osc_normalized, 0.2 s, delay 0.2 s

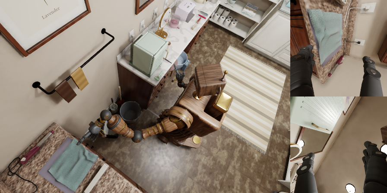R 314 -254 932, 43 9 90, -75 58 31, 126, tips 0 -75 145, 23 74 147, 0 74 147, -23 74 147. L 537 762 1005, 9 89 -45, 5 45 89, 126, tips 0 76 145, 23 -74 146, 0 -74 146, -23 -74 146. Camera 196 712 2105, 16 -40 -90, -82 -56 10

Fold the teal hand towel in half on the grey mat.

[0.000, 0.000, 0.000, 0.000, 0.000, 0.000, -1.00, 0.000, 0.000, 0.000, 0.000, 0.000, 0.000, 0.000, 0.000, 0.000, 0.000, 0.000, 0.000, 0.085, -0.125, 0.087, 0.058, -0.018, -0.082, -1.00, 0.000, 0.000, 0.000, 0.000, 0.000, 0.000, 0.000, 0.000, 0.000, 0.000, 0.000, 0.000]
